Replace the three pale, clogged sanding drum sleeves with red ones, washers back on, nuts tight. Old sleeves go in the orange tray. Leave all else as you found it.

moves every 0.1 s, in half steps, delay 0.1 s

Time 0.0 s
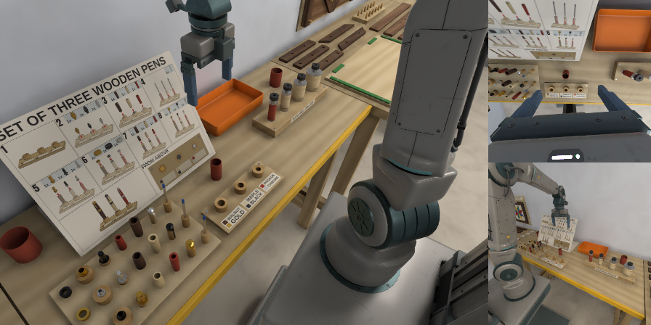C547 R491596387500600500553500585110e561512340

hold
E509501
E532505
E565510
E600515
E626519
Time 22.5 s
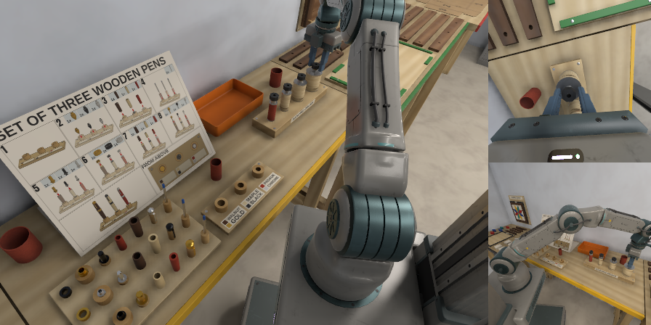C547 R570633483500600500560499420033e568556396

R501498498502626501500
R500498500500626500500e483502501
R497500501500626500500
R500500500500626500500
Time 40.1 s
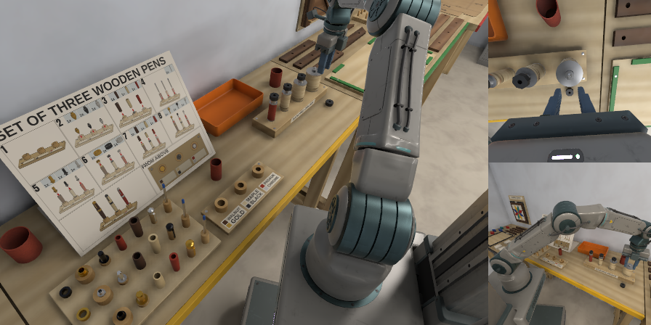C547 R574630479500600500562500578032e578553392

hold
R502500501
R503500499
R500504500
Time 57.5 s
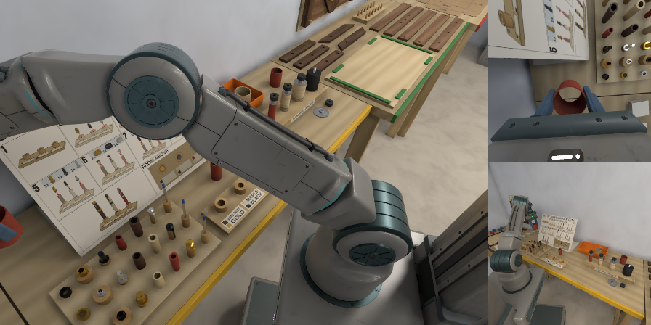C547 R405623316511598514578500438053e483553324

R603430476
R615450503498498499500e600406516
R618468529498492499500e607416524
R614482559501482498500
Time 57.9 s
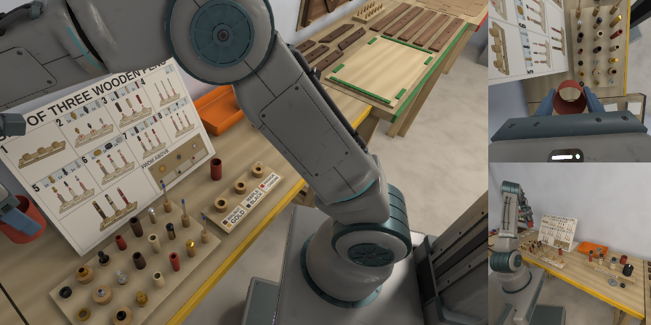C547 R426610313510599514579500439053e501533324

R607490578501474498500
R599494592498470499500
R594498596498468499500
R590498598501468498500
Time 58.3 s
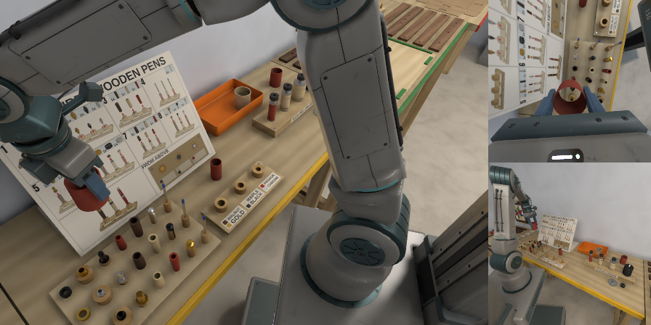C547 R447608330508599515589500454053e523519328

R589500597501468498500
R585500600500468500500
R584500604500468500500
R582498605501468498500
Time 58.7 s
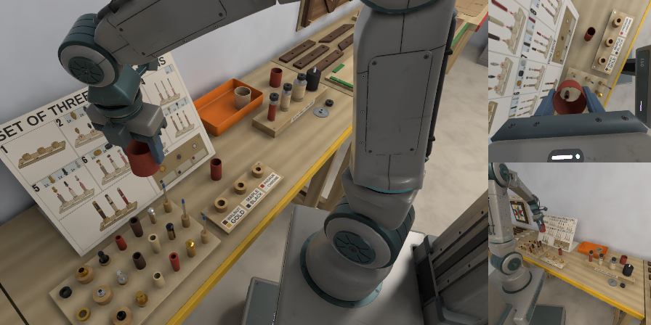C547 R465608350504599517597500476053e540513326

R582500605501468498500
R583500603501468498500
R583498603502466501500
R583498603502466501500
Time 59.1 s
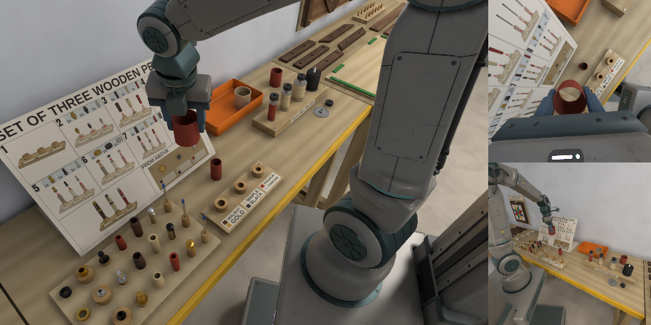C547 R482608372500599517600500499053e550511323

R584500604501468498500
R582502605501468498500
R582502605501468498500
R583502603503466499500
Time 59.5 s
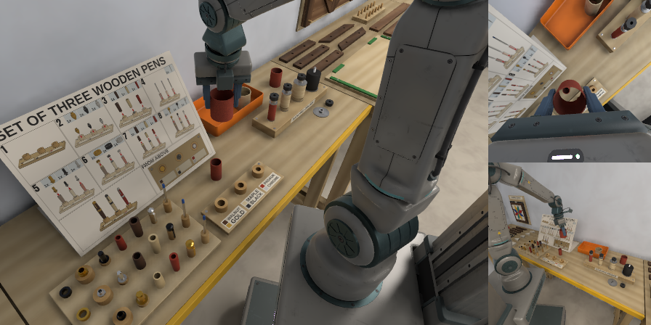C547 R498608394496599517598500522053e554511324

R583502603501466498500
R583502603501468498500
R583502603501468498500e510512562
R583504603500468500500
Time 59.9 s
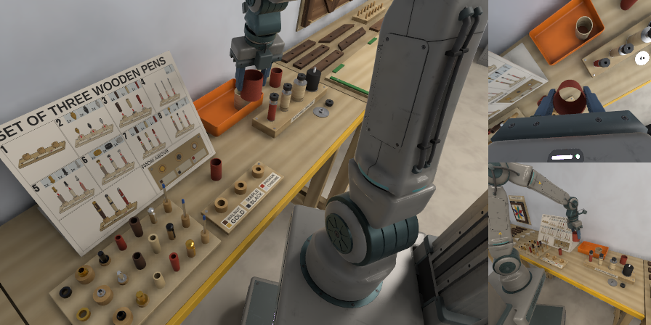C547 R515608415493599515590500544053e554512333

R584504602500468500500
R581504602503466499500
R582504600503466499500
R584504602501468498500
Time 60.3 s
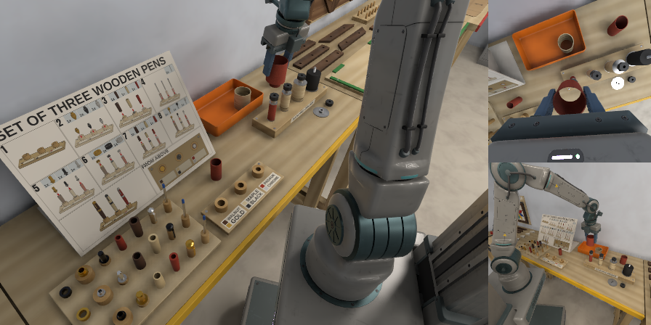C547 R532609437489598513577500564053e557516348

R583506603501470498500
R583508603500476500500
R584508602502484501500
R584512602
